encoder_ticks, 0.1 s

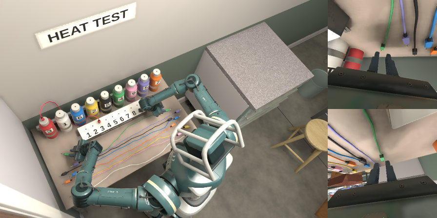R joints 83 26 -116 88 83 -102 -3, 412 -246 52, -25 -61 -75, 93 -38 0, 19. L joints 86 45 -120 94 37 -68 -66, 561 338 57, 53 43 -73, -63 78 1, 19. Torso joints 402. Base. Camera 47 435 1545, 21 -41 -89, -71 -69 15
2998,2339,727,3045,2988,884,2019,19,3030,2558,679,3122,2464,1278,1294,19,402,0,0,2048

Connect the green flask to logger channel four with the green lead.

2995,2353,721,3054,2979,891,2018,19,3021,2552,680,3096,2464,1296,1287,19,402,0,0,2048
